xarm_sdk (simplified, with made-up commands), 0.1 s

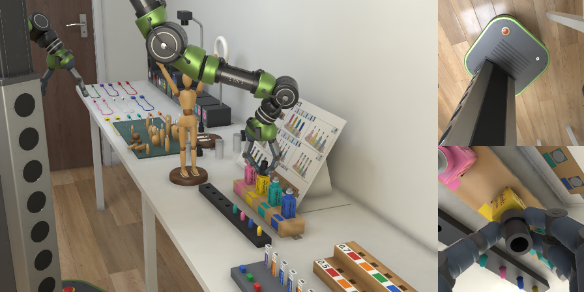R 311 -594 118, 1 -7 -100, 31 -95 8, 15, tips 0 -15 144, 12 18 146, -12 16 146. L 235 159 244, 0 0 -100, 57 -82 0, 126, tips 0 75 145, 12 -74 147, -12 -74 147. Base. Camera -928 -1288 697, 78 53 -34, 57 -82 1
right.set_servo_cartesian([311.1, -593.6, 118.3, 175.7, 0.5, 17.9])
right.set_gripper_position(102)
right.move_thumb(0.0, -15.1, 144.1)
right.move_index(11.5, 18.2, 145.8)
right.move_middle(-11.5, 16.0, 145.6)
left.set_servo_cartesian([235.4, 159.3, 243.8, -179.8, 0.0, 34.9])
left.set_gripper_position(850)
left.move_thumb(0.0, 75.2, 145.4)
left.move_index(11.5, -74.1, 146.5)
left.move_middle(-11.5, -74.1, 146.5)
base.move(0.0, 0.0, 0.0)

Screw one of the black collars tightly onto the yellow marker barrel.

right.set_servo_cartesian([312.3, -594.2, 118.4, 176.0, 0.1, -18.6])
right.set_gripper_position(1)
right.move_thumb(0.0, -3.5, 139.4)
right.move_index(11.5, 7.8, 142.0)
right.move_middle(-11.5, 7.9, 142.7)
left.set_servo_cartesian([235.6, 159.1, 243.8, -179.8, 0.1, 34.9])
base.move(0.0, -0.1, 0.0)
